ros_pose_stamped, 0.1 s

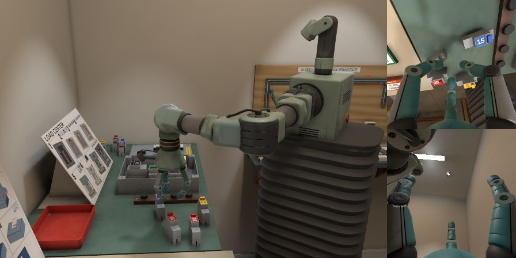R 204 -202 345, -1 15 99, 90 -43 8, 142, tips 0 -82 147, 71 41 147, -71 41 147. L 307 564 120, 1 -1 -100, 83 -56 1, 39, tips 0 27 146, 23 -14 146, -24 -14 146. Base. Camera -260 1302 604, 52 -80 -29, -84 -55 1
right_pose: {position: {x: 0.2041, y: -0.2019, z: 0.3453}, orientation: {x: -0.037, y: -0.068, z: -0.845, w: 0.529}}
right_gripper: {position: 0.1421}
right_thumb: {thumb_x: 0.0000, thumb_y: -0.0819, thumb_z: 0.1466}
right_index: {index_x: 0.0708, index_y: 0.0409, index_z: 0.1467}
right_middle: {middle_x: -0.0708, middle_y: 0.0409, middle_z: 0.1467}
left_pose: {position: {x: 0.3074, y: 0.5642, z: 0.1196}, orientation: {x: 0.882, y: 0.470, z: 0.003, w: 0.005}}
left_gripper: {position: 0.0386}
left_thumb: {thumb_x: 0.0000, thumb_y: 0.0270, thumb_z: 0.1461}
left_index: {index_x: 0.0235, index_y: -0.0136, index_z: 0.1462}
left_middle: {middle_x: -0.0240, middle_y: -0.0139, middle_z: 0.1463}
base: {forward: 0.0000, left: 0.0000, turn_left: 0.000}

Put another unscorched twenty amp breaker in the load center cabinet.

right_pose: {position: {x: 0.2044, y: -0.2020, z: 0.3452}, orientation: {x: -0.037, y: -0.068, z: -0.845, w: 0.529}}
right_thumb: {thumb_x: 0.0000, thumb_y: -0.0818, thumb_z: 0.1467}
right_index: {index_x: 0.0707, index_y: 0.0408, index_z: 0.1468}
right_middle: {middle_x: -0.0707, middle_y: 0.0408, middle_z: 0.1468}
left_pose: {position: {x: 0.2837, y: 0.5966, z: 0.1002}, orientation: {x: 0.878, y: 0.479, z: 0.002, w: 0.000}}
left_gripper: {position: 0.0392}
left_index: {index_x: 0.0236, index_y: -0.0136, index_z: 0.1462}
left_middle: {middle_x: -0.0245, middle_y: -0.0142, middle_z: 0.1467}
base: {forward: 0.0002, left: 0.0000, turn_left: 0.000}
